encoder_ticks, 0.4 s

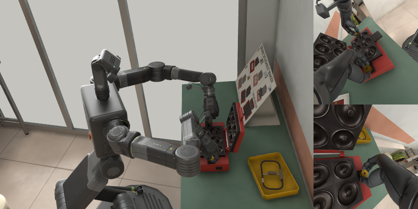R joints 103 53 -106 125 62 -106 135, 425 -287 84, 1 0 -100, 43 -90 0, 19, tips 15 29 124, 24 63 125, 6 63 125, -10 42 56, -22 42 51. L joints 86 11 -79 62 110 -75 -63, 521 -49 85, 1 0 -100, 34 94 0, 19, tips 15 -30 123, 24 -65 125, 6 -64 124, -10 -43 56, -22 -42 51. Torso joints 236. Base. Camera -35 -1360 1372, 17 76 -62, 94 -31 -12
3219,2654,846,3468,2750,843,3580,19,15,29,124,24,63,125,6,63,125,-10,42,56,-22,42,51,3029,2170,1150,2756,3298,1192,1335,19,15,-30,123,24,-65,125,6,-64,124,-10,-43,56,-22,-42,51,236,0,0,2048

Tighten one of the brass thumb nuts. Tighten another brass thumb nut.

3305,2614,754,3442,2835,863,3665,22,15,28,124,24,64,125,7,64,125,-10,41,56,-21,42,50,3035,2143,1155,2706,3320,1137,1251,22,15,-29,123,24,-67,125,6,-66,124,-10,-44,55,-21,-41,52,235,0,0,2048
